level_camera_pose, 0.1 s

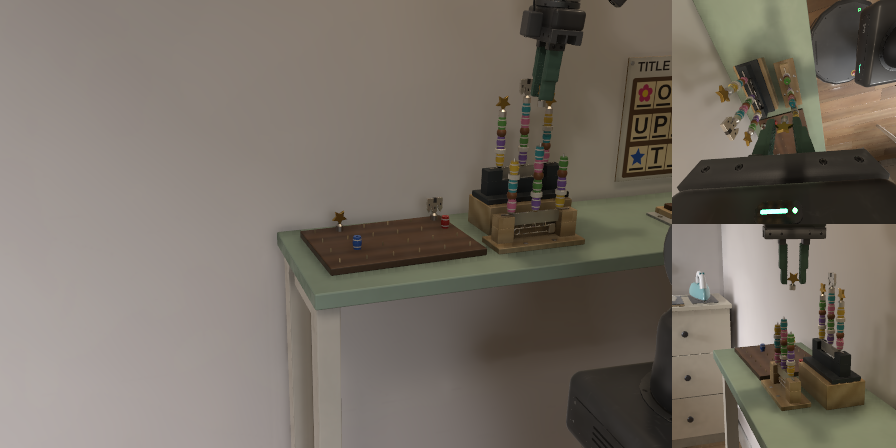R 310 182 1136, -10 100 -1, 10 0 -100, 24. Camera 1262, 0 33 95, 100 1 0
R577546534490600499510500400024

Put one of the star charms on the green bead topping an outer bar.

R586554533491600498531500405015
